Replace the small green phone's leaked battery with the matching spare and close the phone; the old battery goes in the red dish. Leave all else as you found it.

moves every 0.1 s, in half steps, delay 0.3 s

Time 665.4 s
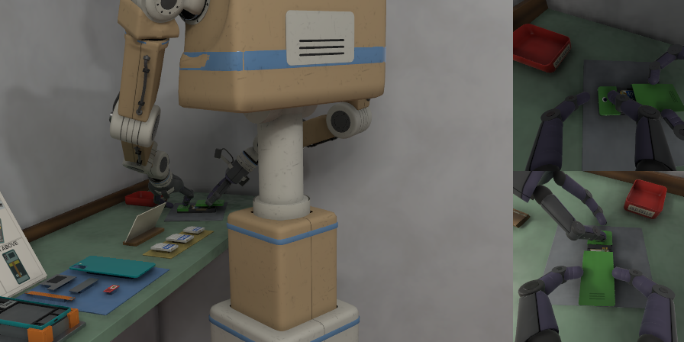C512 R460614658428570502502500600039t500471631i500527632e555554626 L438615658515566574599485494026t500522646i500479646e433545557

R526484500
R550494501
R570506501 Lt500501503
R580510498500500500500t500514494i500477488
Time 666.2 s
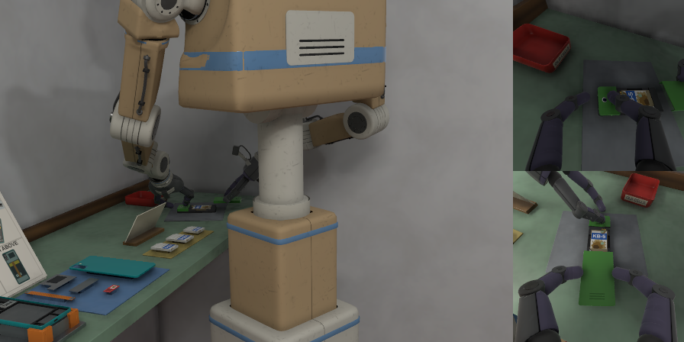C512 R474612658428570502502499600039t500471631i500527632e567554622 L438615658515566574599485494025t500521646i500479646e433545557

R503538502
R498528503
hold
Rt500514494i500477489
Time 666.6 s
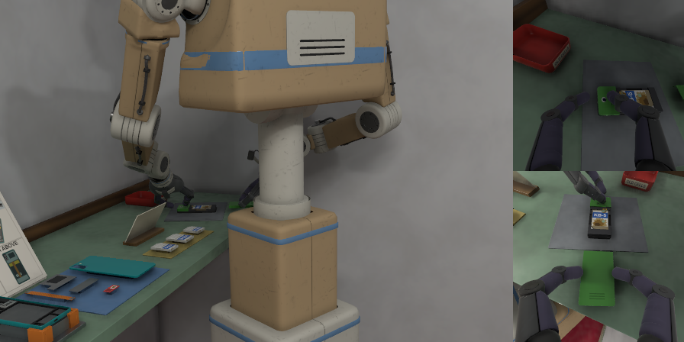C512 R483616657429570502502500600039t500471631i500526632e573553622 L438615658514566574599486494024t500521646i500479646e433545557

Rt500517492i500474486 Lt500503502
Rt500514494i500479489
Rt500505498i500492497
Rt500499500i500501500
Rt500496500i500503500
Rt500494501i500506500
Ri500508499 Lt500502501
Rt500500499i500505499
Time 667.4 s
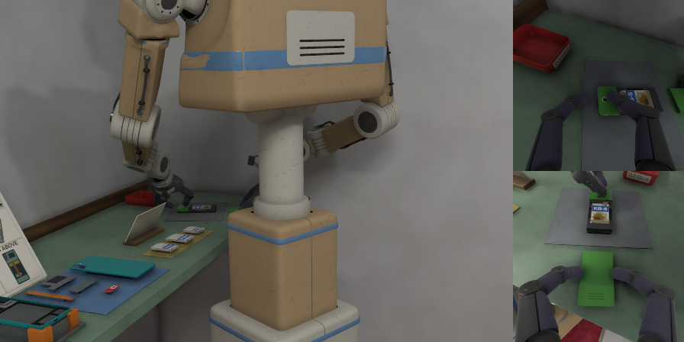C512 R483620657429570502502500600040t500470631i500526632e572553622 L438615658514566574599485494025t500521646i500479646e433545557

Ri500502499
R499502502i500499500
Ri500499500
R499500502t500501500
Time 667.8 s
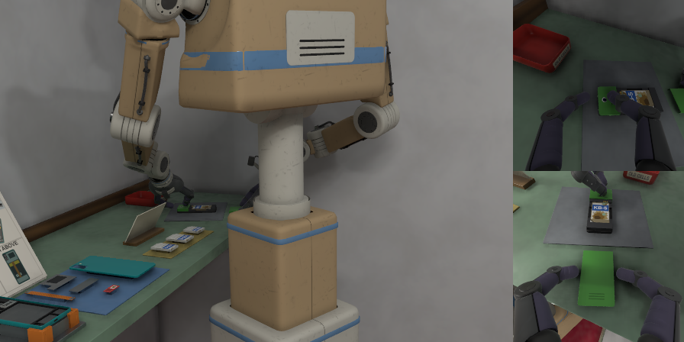C512 R483620657429570502502500600051t500465632i500533631e572553622 L438615658514566574599485494025t500521645i500479646e433545557

R499484502
R499470502
R489472501499498502500 Lt500502503
R470480502
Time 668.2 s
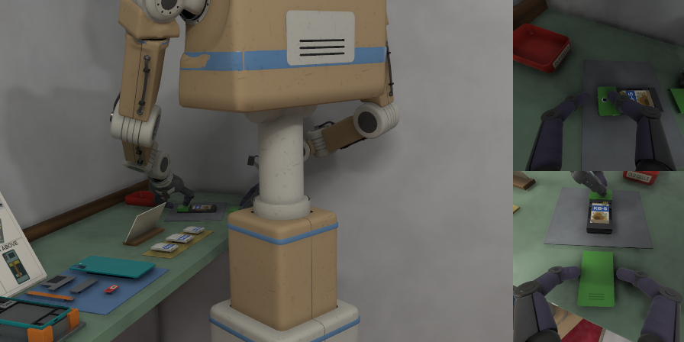C512 R482619657429570502502500600049t500467630i500532631e572553622 L438615658514566574599486494025t500521645i500479646e433545557

R440490502500500503500
R416498504500500503500
R408500505
R411500504500500503500
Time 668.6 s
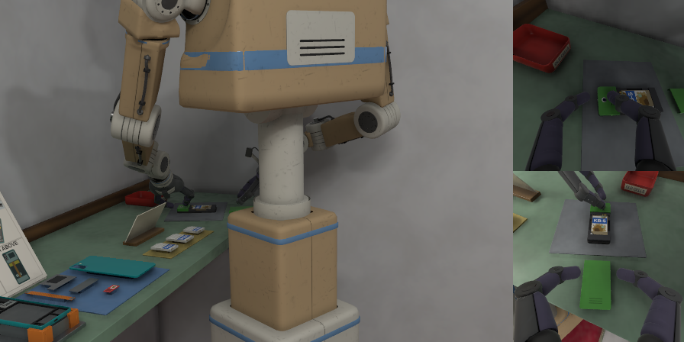C512 R480613658428570501501500600048t500468630i500532631e571554622 L438615658514566574599486494025t500521646i500479646e433545557

R428508502
R449514501
R475510503
hold
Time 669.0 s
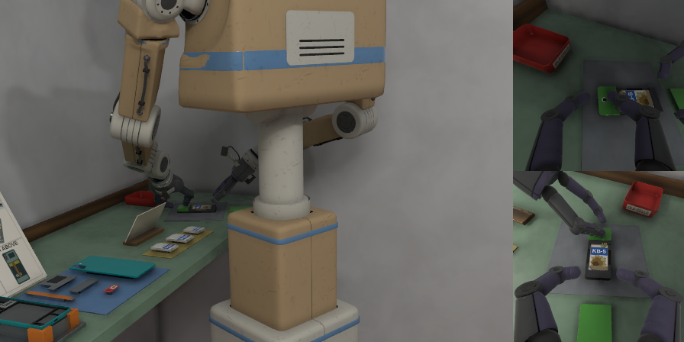C512 R461612658427568501501500600048t500468630i500532631e557554625 L438615658515566574599485494025t500521646i500479646e433545557

R500504503
hold
Rt500504500i500495500
R502506501
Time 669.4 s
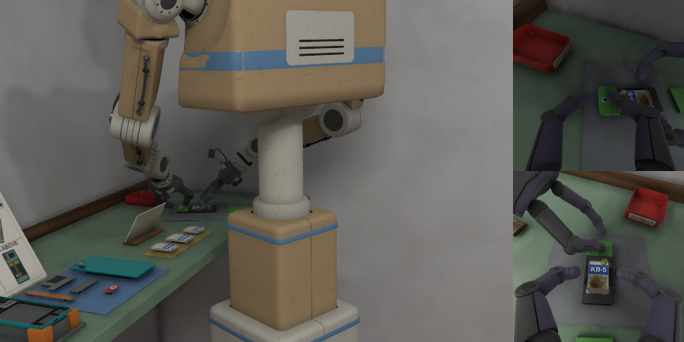C512 R454614658427568501501500600048t500468630i500532631e551554627 L438615658515566574599485494025t500521646i500479646e433545557

R502508501498502499500
R500512503t500504499i500497499 Lt500502501
R500514503t500508497i500490496
R502518501t500503499i500495498
R502522501t500505498i500490497
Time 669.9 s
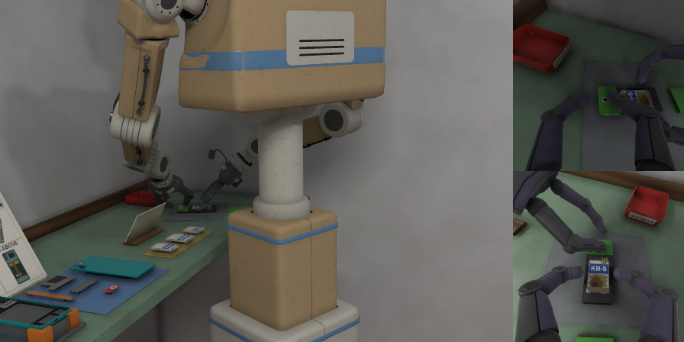C512 R454614658427568501502500600040t500471630i500528631e551554626 L438615658515566574599485494025t500521646i500479646e433545557

R499516502t500497501i500504502
Lt500501502
Rt500495503i500507503
Ri500506503
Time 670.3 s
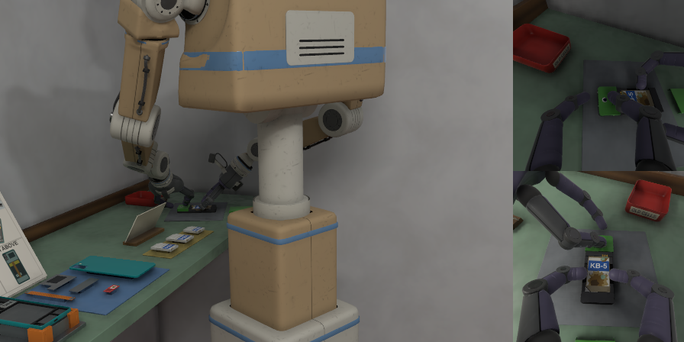C512 R454617658427568501502500600027t500477628i500521628e550553627 L438615658514566574599485494025t500522645i500479646e433545557

Rt500508501i500497503
Rt500508500i500490502
Rt500503499i500497499 Lt500501503
Rt500504497i500495496
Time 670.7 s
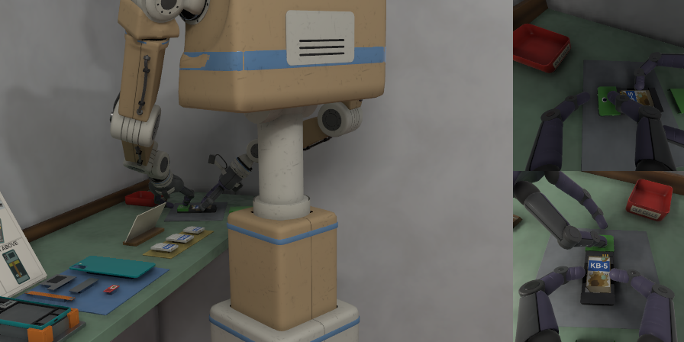C512 R454618658427568501502500600033t500473630i500523629e550553627 L438615658514566574599485494025t500521645i500479646e433545557

R499502502t500507496i500493495
R500496503
R500488503i500491496
R503484502t500507497i500490496
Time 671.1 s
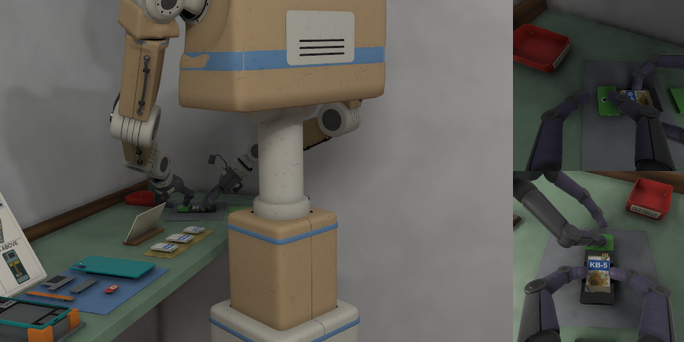C512 R454618658427568501502500600028t500478631i500522631e549553627 L438615658515566574599485494025t500521646i500479646e433545557

R507488501t500505498i500492497
R517492501t500504499i500494498
R519496502t500500502i500500503
R512500501t500498502i500503503 Lt500502501
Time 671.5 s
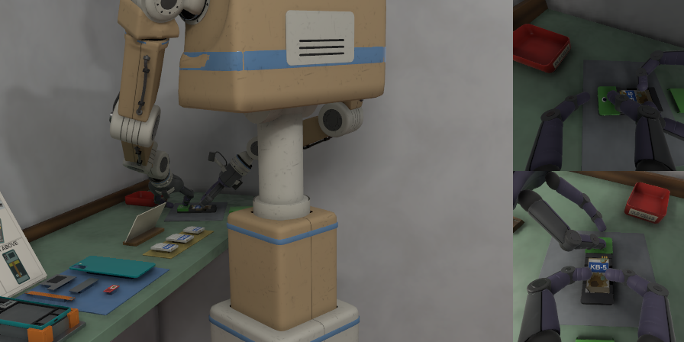C512 R454615658427568502502500600015t500484628i500515628e550554627 L438615658515566574599485493025t500521646i500479646e433545557

R504504501t500504499i500493498
Rt500501500i500499500
Rt500507497i500490496 L499504502500500500500
Rt500511494i500485491
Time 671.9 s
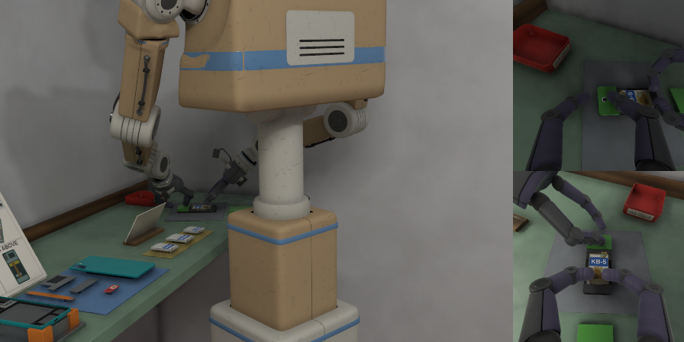C512 R458614658427568501502500600010t500485629i500512629e553554626 L438615658515566574599485494025t500521646i500479646e433545557

Rt500513493i500483489
Rt500509495i500487491
Ri500488491 L504504495t500499500
Rt500493504i500509504
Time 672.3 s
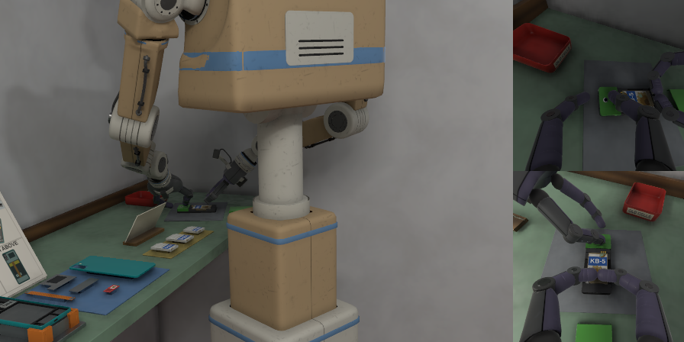C512 R457614659427568501502501600000t500492626i500504626e554554626 L438615659516565574598484493027t500523647i500479646e432545556

Rt500492504i500510504
hold
Ri500505502 Lt500499499
Rt500487502i500513501
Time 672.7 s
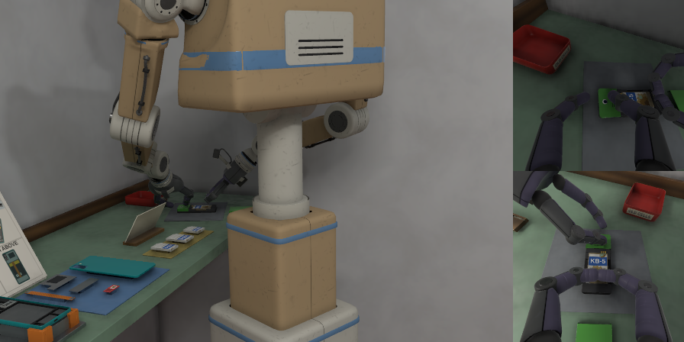C512 R458614658427568501502501600000t500492627i500505627e554554625 L438615659515565574599485494026t500522647i500479646e433545556

Rt500486500i500513500
Ri500511500
Rt500496499i500505500
Rt500500499
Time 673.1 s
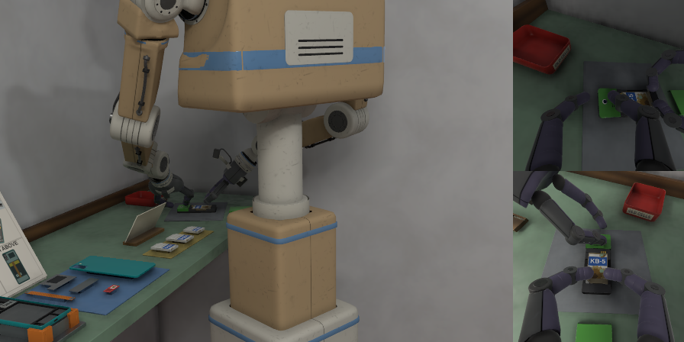C512 R458614658427568501502501600017t500483631i500516631e554554625 L438615659515565574599485494026t500522646i500479646e433545556

Rt500501500
hold
hold
Lt500499499
R501500498
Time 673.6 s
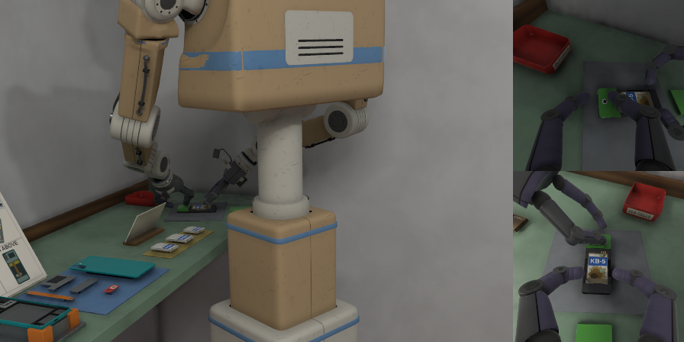C512 R458614658427568501502501600037t500473630i500527630e554554625 L438615659515565574599485494026t500522646i500479646e433545556

R492498497
R481498495
R481500495502500501500 Lt500499500
R492500497
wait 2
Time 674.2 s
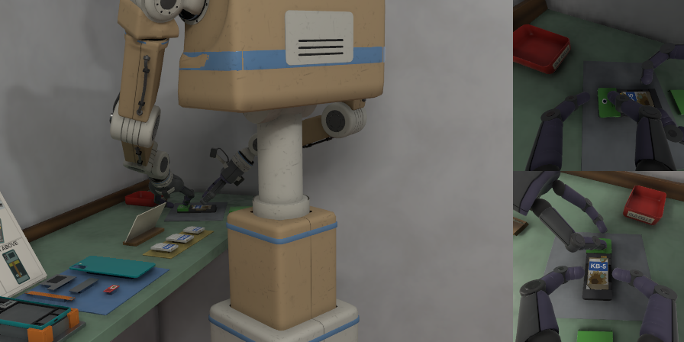C512 R455613658427568501502501600037t500473630i500527630e552554625 L438615659515565574599485494025t500522645i500479646e433545556

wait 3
R502502494 Lt500499501
hold
hold
Lt500499500
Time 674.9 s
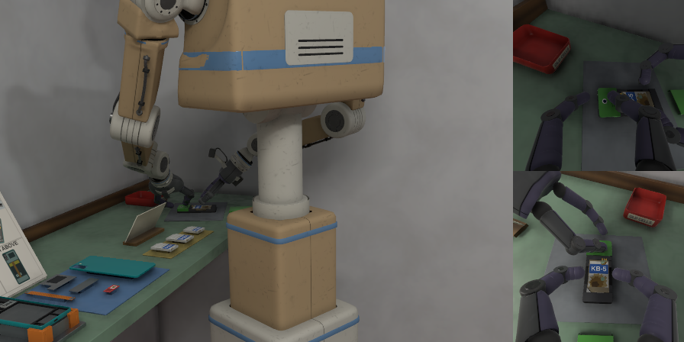C512 R454613658427568502502500600037t500473630i500527630e552554625 L438615659515565574599485494025t500522646i500479646e433545556

hold
Ri500499500
R500502500 L500494500501500498500
R499504502 L499482502502500497500
R499504502 L500476503505500496500
R500506500 L500482500t500501500
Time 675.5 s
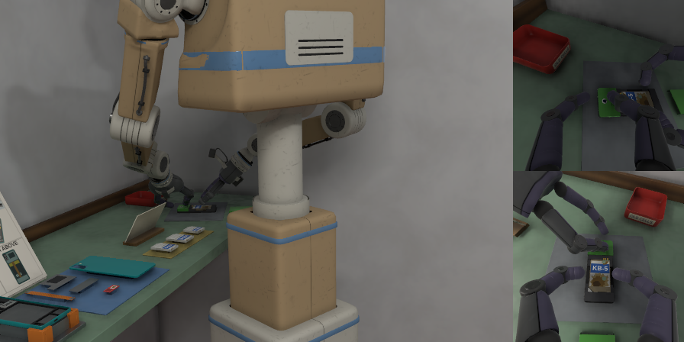C512 R455613657427568502502500600037t500473630i500526630e552554625 L438615659515565574599485493025t500521646i500479646e433545556

R500512500 L501498496
R500518500 L502512494
R500516500 L502522494
R501512498 L502526497
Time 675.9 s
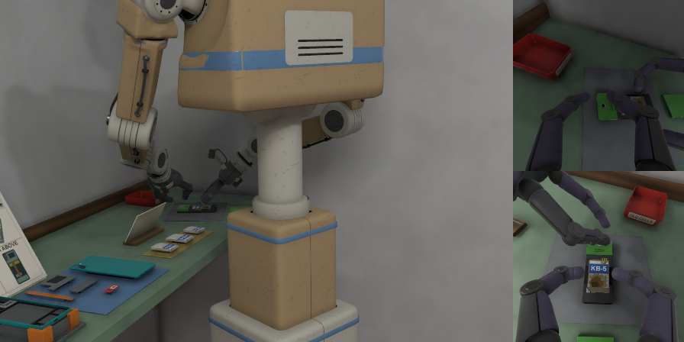C512 R454614658427568502502500600036t500473630i500526630e551554625 L438611659516563576598483493025t500521646i500479646e432546554

R501508498 L503518500
L501508498
hold
L500504497500500500500
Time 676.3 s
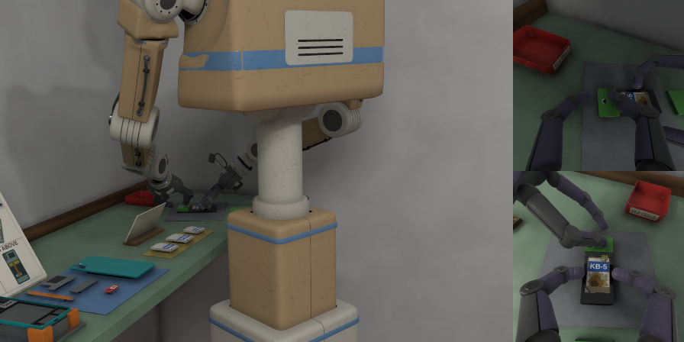C512 R454617658427568502502500600036t500473630i500526630e550554626 L438615659516563576598483493025t500522646i500479646e433545556

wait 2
Rt500505500i500495500 Lt500499499
Rt500512500i500488500
Ri500488500
Rt500508500i500495500
Rt500498500
